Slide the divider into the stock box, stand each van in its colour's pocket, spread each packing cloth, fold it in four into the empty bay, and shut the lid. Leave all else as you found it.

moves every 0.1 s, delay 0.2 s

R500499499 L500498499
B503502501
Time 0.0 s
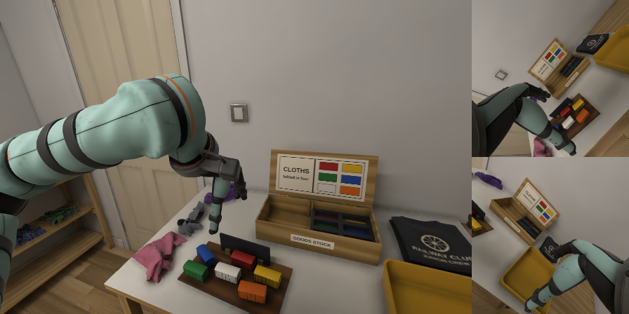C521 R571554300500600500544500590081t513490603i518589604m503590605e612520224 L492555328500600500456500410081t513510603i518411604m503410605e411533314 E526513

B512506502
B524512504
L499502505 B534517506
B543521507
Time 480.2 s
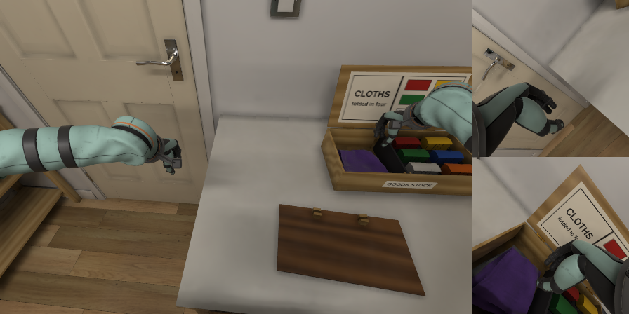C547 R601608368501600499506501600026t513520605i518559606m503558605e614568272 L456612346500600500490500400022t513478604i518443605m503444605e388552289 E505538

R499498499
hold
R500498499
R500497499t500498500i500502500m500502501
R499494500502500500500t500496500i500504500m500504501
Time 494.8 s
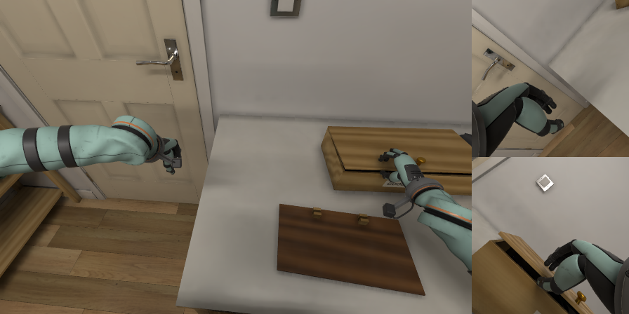C547 R597615347503574567504433574022t513521604i517556605m503557605e617601230 L456612346500600500490500400022t513478604i518443605m503444605e388552289 E505538

hold
R499500498
hold
R499500498
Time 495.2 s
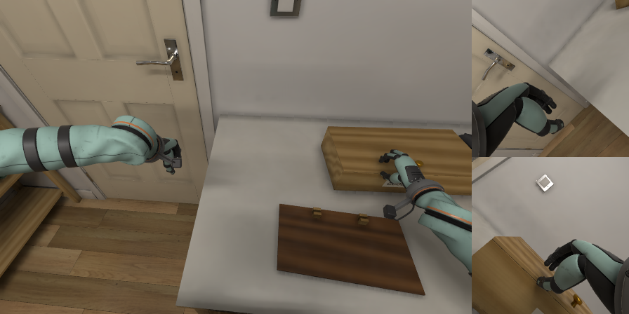C547 R597615347503574567504433574022t513522604i517556605m503557605e617601229 L456612346500600500490500400022t513478604i518443605m503444605e388552289 E505538

R500500498
R500500498
R499500498t500499500
R499500498
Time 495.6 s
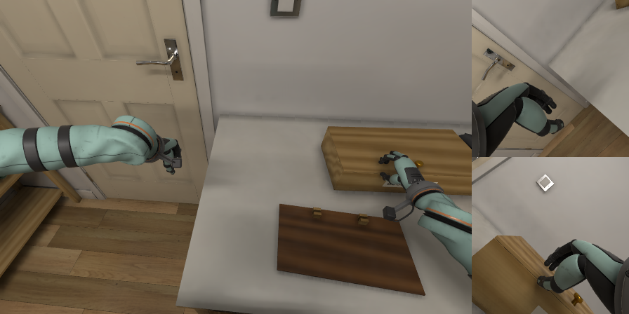C547 R597616346503574567504433574021t513523604i517556605m503557605e617602229 L456612346500600500490500400022t513478604i518443605m503444605e388552289 E505538

R500500499
R500501499
R500501498
R500501498
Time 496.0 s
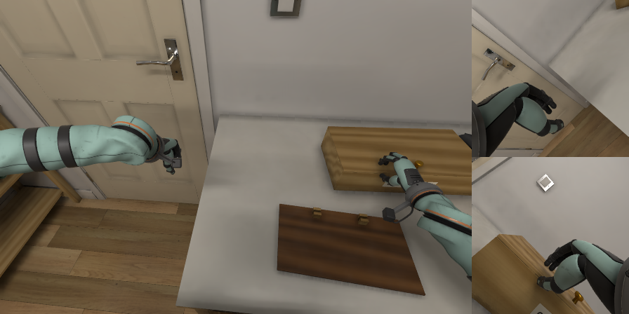C547 R597617346503574567504433574022t513522604i517556605m503557605e617602228 L456612346500600500490500400022t513478604i518443605m503444605e388552289 E505538

R499500498
hold
hold
R500496497t500497500i500504500m500503500 Lt500504500i500497500m500496500
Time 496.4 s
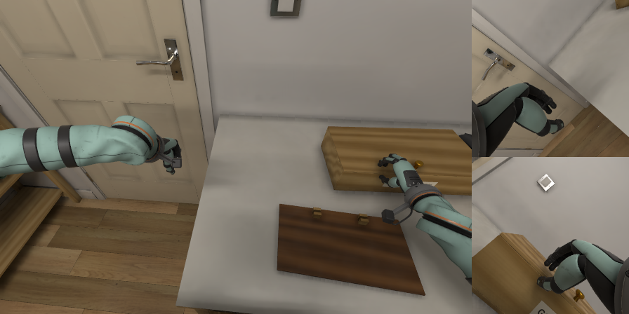C547 R597618345503574567504433574022t512522604i517556605m503557605e616603228 L456612346500600500490500400022t513478604i518443605m503444605e388552289 E505538

R500494494t500491500i500509500m500509500 Lt500509500i500491500m500491500
R499491491t500486500i500514500m500514500 Lt500514500i500486500m500486500
R499488489t500483500i500517500m500517500 Lt500517500i500483500m500483500
R499487488t500481500i500518500m500518500 Lt500519500i500482500m500482500
R499487487499500500500t500481499i500516500m500518500e509487494 Lt500519499i500485500m500481500
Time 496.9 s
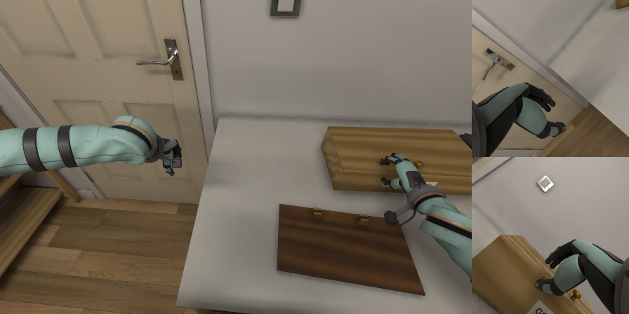C547 R597616343503574567504433574037t512515604i517564605m503564605e617602226 L456612346500600500490500400037t512485604i518435605m503436605e388552289 E505538

R498486488498500500500t500485499i500511500m500514500e511484495 Lt500515499i500489500m500486500
R497486489497500500500i500508499e510486497 Li500492499
R496485489496500500500
R495484490496500500500
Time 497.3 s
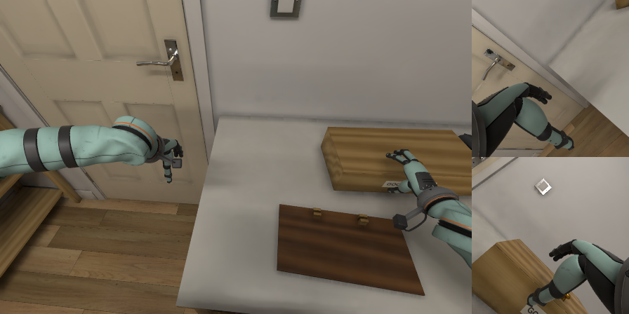C547 R596611338503575566504434575080t512493604i517585605m503586606e621597223 L456612346500600500490500400080t512507604i518415605m503414605e388552289 E505538

R495484491496499500500 Lm500499500
R495485490495499500500
R494484490495500500500
R494484491495500500500
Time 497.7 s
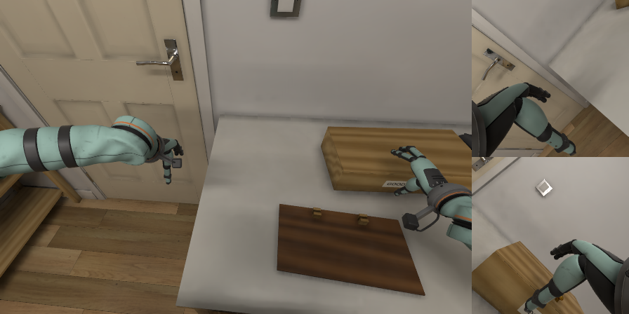C547 R594604333503580560504440580081t512489603i517589604m503589606e626587222 L456612346500600500490500400081t512511603i518411604m503411605e388552289 E505538

R495484491495500500500
R495484490495500501500
R495484490495500501500
R495484491495500500500
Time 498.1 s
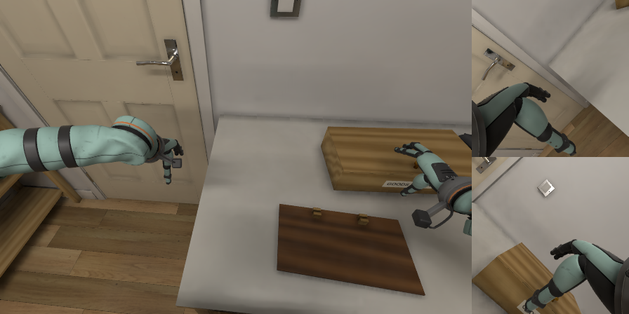C547 R592598329503584554504446584081t512489603i517589604m503589606e630579223 L456612346500600500490500400081t512511603i518411604m503410605e388552289 E505538

R495485491495500500500
R495486492496500500500
R496488493497500500500
R496490493497500500500
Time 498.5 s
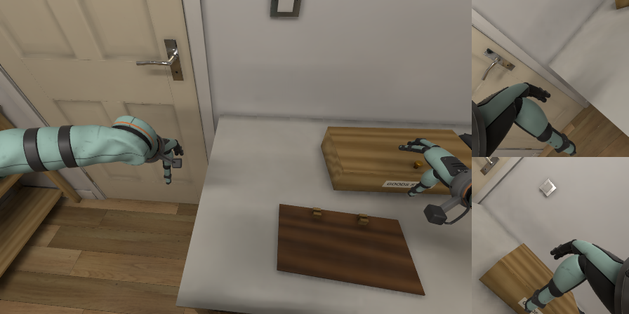C547 R590592325502588547505453588081t512489603i517589604m503589606e632570224 L456612346500600500490500400081t512511603i518411604m503410605e388552289 E505538

R497491494497500500500
R498492496
R499494497499500500500
R499496497499500500500
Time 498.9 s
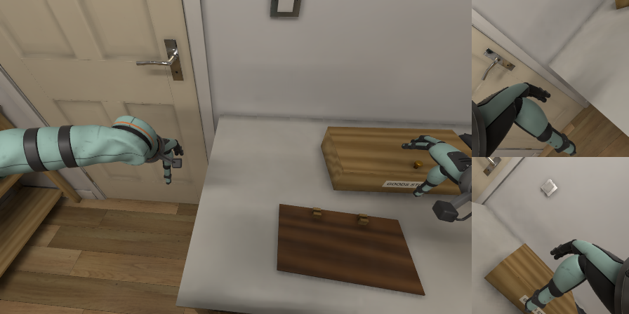C547 R589588323503590543505456590081t512489603i517589604m503589606e633566225 L456612346500600500490500400081t512511603i518411604m503410605e388552289 E505538

hold
hold
hold
hold
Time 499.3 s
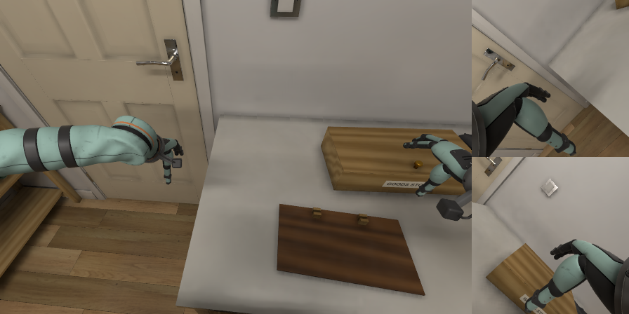C547 R588587322502591542505458591081t512489603i517589604m503589606e633564225 L456612346500600500490500400081t512511603i518411604m503410605e388552289 E505538

hold
L499499499
hold
hold
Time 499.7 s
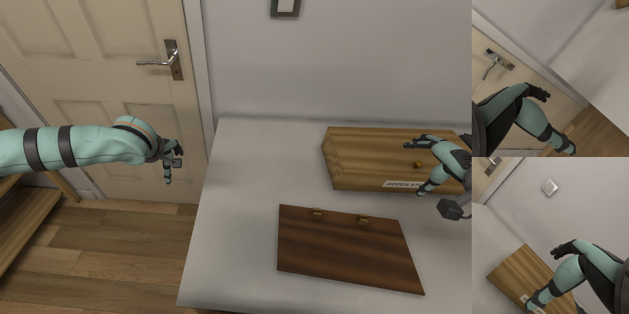C547 R588587322502591542505458590081t512489603i517589604m503589606e633564225 L456612346500600500490500400081t512511603i518411604m503410605e388552289 E505538

hold
hold
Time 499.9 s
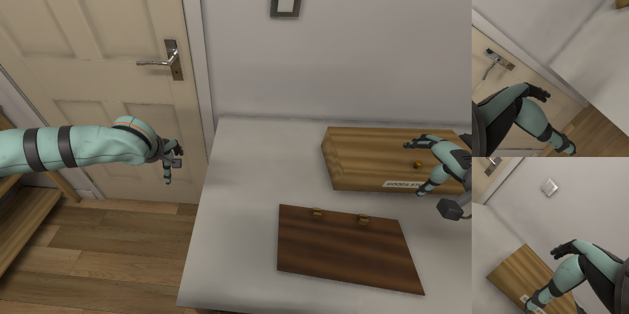C547 R588587322502591542505458590081t512489603i517589604m503589606e633564225 L456612346500600500490500400081t512511603i518411604m503410605e388552289 E505538

hold
L499498499
hold
hold
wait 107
done
